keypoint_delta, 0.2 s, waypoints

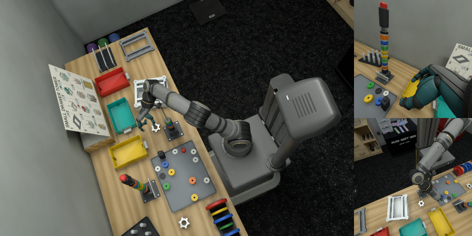R -343 1253 472, 22 86 -46, -91 1 -42, 30, tips 13 10 105, 13 69 106, 5 37 62. Base. Camera 2268, -15 92 37, 99 16 0

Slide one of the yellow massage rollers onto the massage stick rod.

R503499430514500514512500498t500499500i500500500m500500500 B500500500
